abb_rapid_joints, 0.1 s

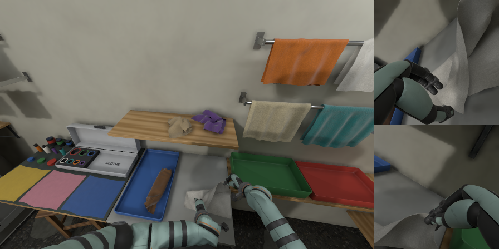R joints 11 18 -22 88 39 -42 32, 490 -127 109, 16 43 -89, 97 7 21, 0, tips 12 45 103, 18 39 104, 3 39 105. L joints 28 5 -73 77 13 -103 135, 375 -5 42, 17 4 -98, -92 -35 -18, 30, tips 12 -18 104, 18 -61 105, 4 -61 105. Torso joints 402. Base. Head 9 36. Camera 84 12 770, 80 12 -59, 15 -99 0
T_ROB_R: MoveAbsJ [11.4,18.4,-21.6,87.6,39.1,-42.5,32.1], vmax, fine, tool0;
T_ROB_R: g_MoveTo 0.0;
T_ROB_R: Set_thumb [12.0,44.8,102.9];
T_ROB_R: Set_index [18.3,38.7,104.2];
T_ROB_R: Set_middle [3.2,39.2,105.3];
T_ROB_L: MoveAbsJ [28.2,5.3,-73.3,76.7,12.9,-103.4,135.0], vmax, fine, tool0;
T_ROB_L: g_MoveTo 30.4;
T_ROB_L: Set_thumb [12.4,-17.6,104.5];
T_ROB_L: Set_index [17.6,-60.5,104.9];
T_ROB_L: Set_middle [3.8,-60.7,104.9];
Set_torso [401.6];
Set_base [0.0,0.0,0.0];
Set_head [8.5,35.6];

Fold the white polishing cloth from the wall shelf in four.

T_ROB_R: MoveAbsJ [12.2,20.3,-22.6,86.2,44.9,-40.1,30.5], vmax, fine, tool0;
T_ROB_R: Set_thumb [16.9,69.2,88.5];
T_ROB_R: Set_index [15.1,21.8,94.6];
T_ROB_R: Set_middle [4.8,29.9,99.5];
T_ROB_L: MoveAbsJ [28.9,3.4,-70.0,73.2,17.5,-103.5,135.3], vmax, fine, tool0;
T_ROB_L: g_MoveTo 30.6;
T_ROB_L: Set_thumb [12.6,-17.8,104.5];
T_ROB_L: Set_index [17.6,-60.6,104.9];
T_ROB_L: Set_middle [3.8,-60.6,104.9];
Set_base [0.1,0.0,0.0];
Set_head [8.5,35.7];
